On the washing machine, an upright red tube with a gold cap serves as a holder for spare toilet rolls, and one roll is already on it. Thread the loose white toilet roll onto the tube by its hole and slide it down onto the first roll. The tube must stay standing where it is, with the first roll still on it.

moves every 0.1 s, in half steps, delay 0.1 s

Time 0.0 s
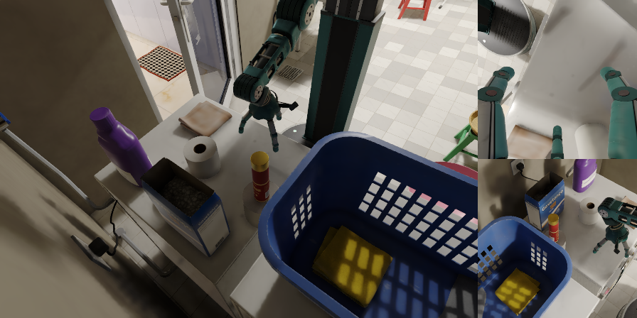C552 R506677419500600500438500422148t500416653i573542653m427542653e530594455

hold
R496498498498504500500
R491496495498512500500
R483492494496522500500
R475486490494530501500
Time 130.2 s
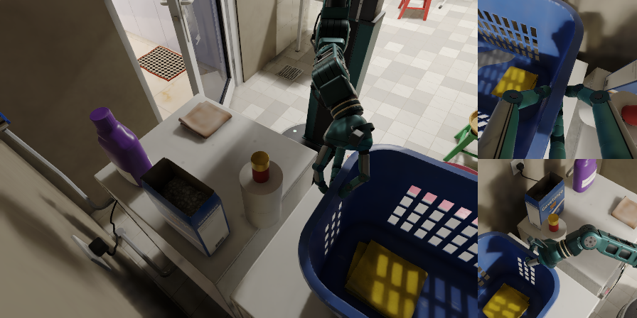C552 R538633334475573436425527560012t500479652i518510652m499501649e554610444

R461498530i490491495m504495497
R461498530i490491495m504495497
R463498530i490491494m504495496
R468498525t500511495i491491494m504495496
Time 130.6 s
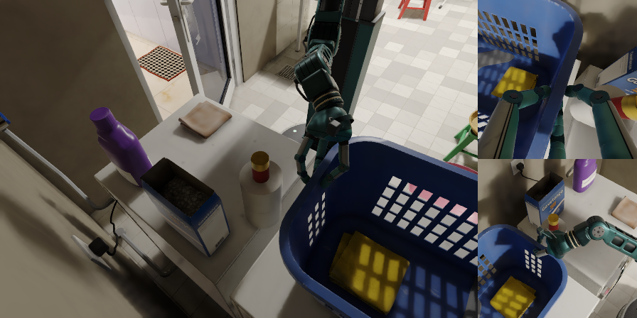C552 R529633341475573436425527560012t500479652i518510652m499501649e550614448

R472498521i491491494m504495496
R482498516i491491495m504495497
R487498511i491491495m504495497
R493498507i491491495m504495497
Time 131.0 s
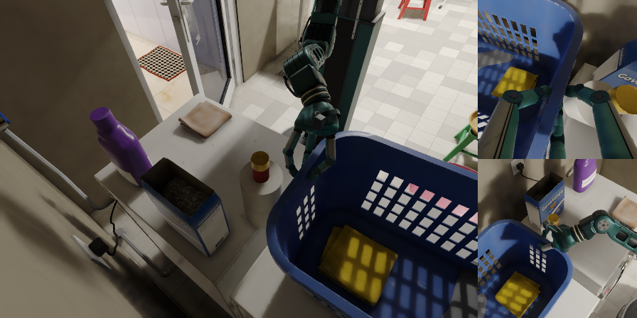C552 R525633344475573436425527560012t500479652i518510652m499501649e548616451

Ri491491495m504495497
Ri491491495m504495496
Ri491491495m503495496
Ri491491495m503495496
Ri491491495m503495497
Ri491491495m503495497
R498498502t500511495i491491495m503495497
Ri491491495m503494497
Ri491491495m503494497
Ri491491495m503494497
Ri491491495m503494497
Rt500506498i496495498m502497499
Rt500501500i499500500m500500499
Rt500499500i501500500m499500500
Rt500499500i501501500m498501500
Rt500498500i502501500m498501500
Rt500498500i503501500m498501500
Rt500491499i508505500m487507501
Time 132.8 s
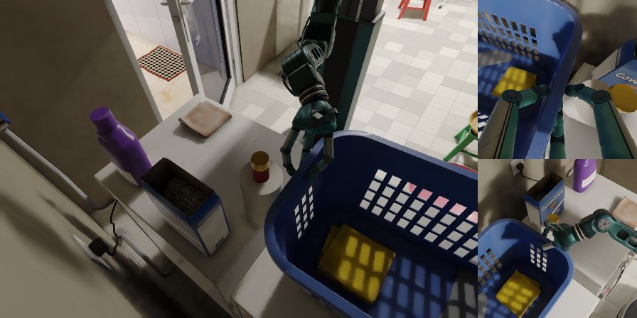C552 R524632344475573436425527560017t500477652i519511652m496502649e548616451

Rt500486500i512507500m477513502
Rt500483500i515509500m473516502
Rt500483500i516509500m475514502
R500500500t500489500i511506500m484509501
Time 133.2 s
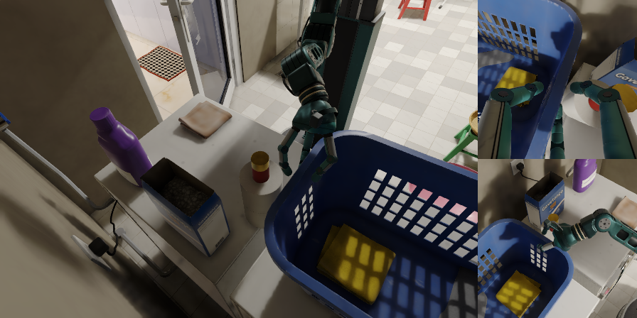C552 R524632344475573436425527560057t500460652i533519652m473516652e548616451

Rt500496500i505503500
Rt500501500i501500500m496502500
hold
R498494502t500499500i501500500m497502500
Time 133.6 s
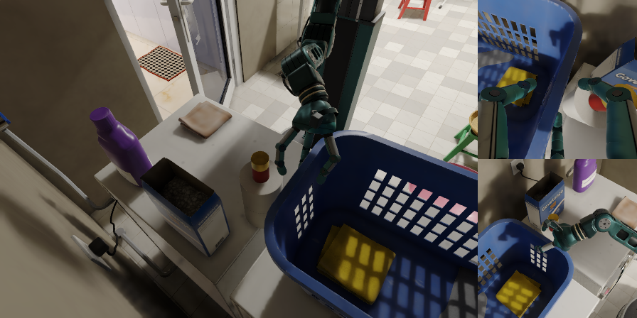C552 R524632344475573436425527560076t500453652i541523652m461523652e548616451

R496482504m498501500
R495466507t500497500i503502500m496502500
R495452509
R497438514t500495500i505503500m495503500
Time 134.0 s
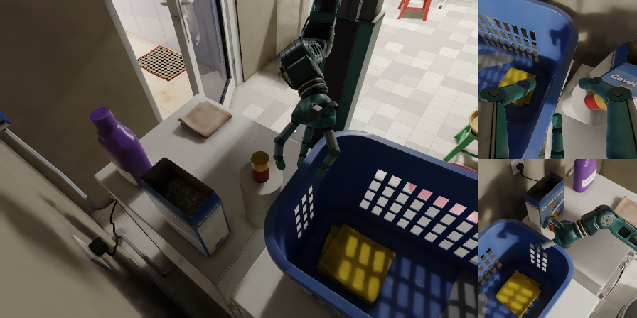C552 R523627345475573436425527560081t500451652i542524652m458524652e547615450

R500424524t500495500
R504422536t500495500i504502500m496502500
R507428548t500494500i505503500m495503500
R514438557t500496500
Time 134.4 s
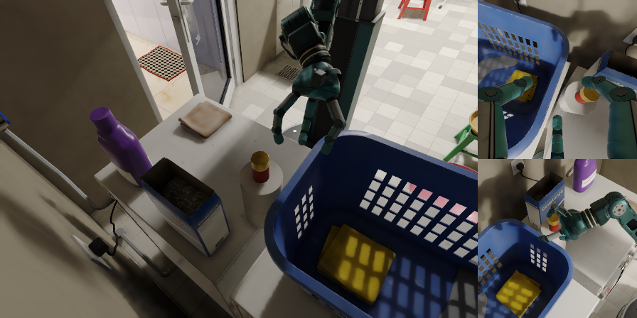C552 R524609353475572436425527560093t500445652i547527652m453527652e545613449

R519450566t500492500i507504500m493504500
R524462574t500497500i503502500m497502500
R528472578t500493500i507504500m493504500
R525482572t500497500i503502500m497502500
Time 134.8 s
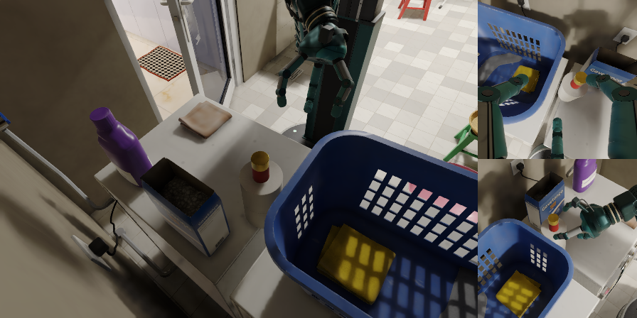C552 R529600367475572435425527560105t500439652i553530652m447530652e545615451

R520492556t500492500i507504500m493504500
R514498535t500498500i502501500m498501500
R505500514t500494500i506503500m494503500
Rt500491500i509505500m491505500
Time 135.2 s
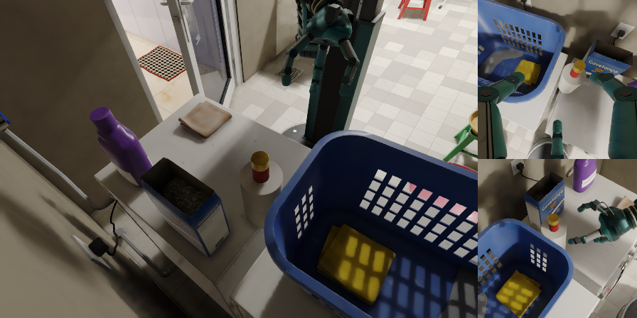C552 R533598378475572436425527560118t500433652i558534653m442534653e546619455

Rt500486500i513508500m487508500
Rt500487500i511506500m489506500
hold
Rt500496500
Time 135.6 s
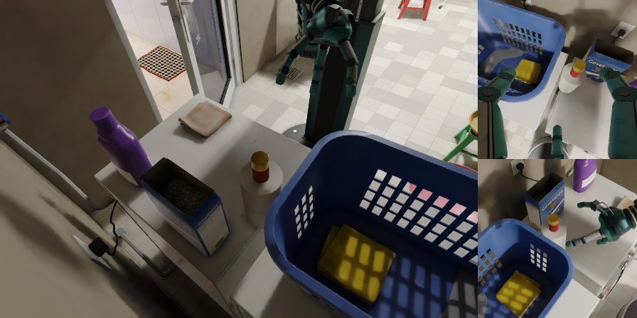C552 R533599377475573436425527560148t500416653i573542653m427542653e546619455

Rt500499500
Rt500501500
hold
hold
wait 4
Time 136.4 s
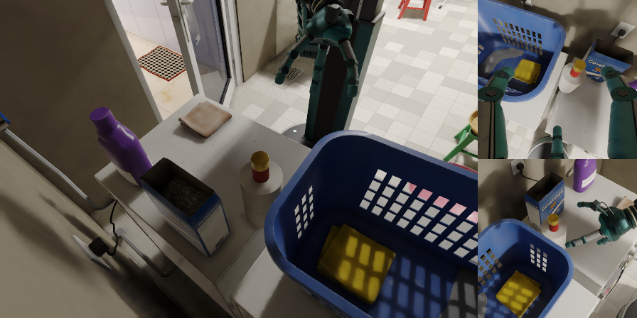C552 R533599377475573436425527560148t500416653i573542653m427542653e546619454

R502502498
hold
R500500500
hold
hold
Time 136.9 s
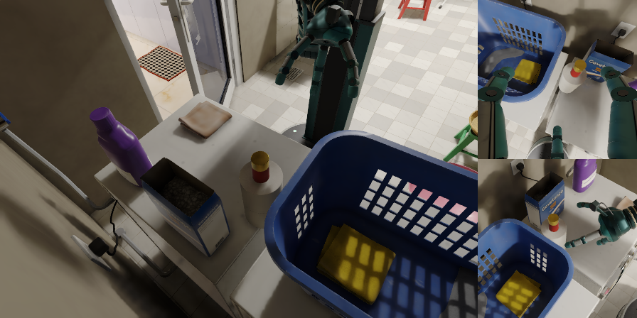C552 R533599377475573436425527560148t500416653i573542653m427542653e546619455

hold
hold
hold
hold
